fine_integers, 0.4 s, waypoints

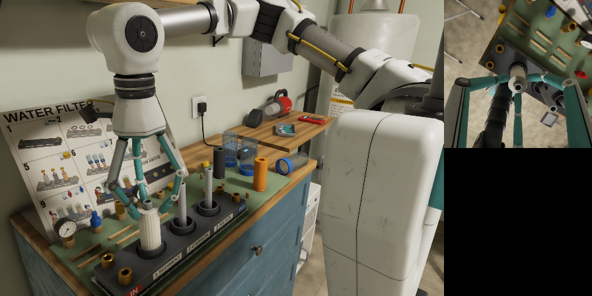R 362 150 139, 0 -1 -100, 21 -98 1, 38, tips 0 -25 199, 22 13 199, -22 13 199. Base. Camera -37 363 433, 66 -65 -38, -70 -71 2
36194,15047,13860,31117,3309,-54,3843,0,-2529,19917,2219,1316,19920,-2234,1280,19894,0,0,0

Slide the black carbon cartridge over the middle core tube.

38363,10628,17612,31127,3302,-54,6360,0,-3802,19921,3287,1930,19930,-3302,1896,19902,10,-7,2
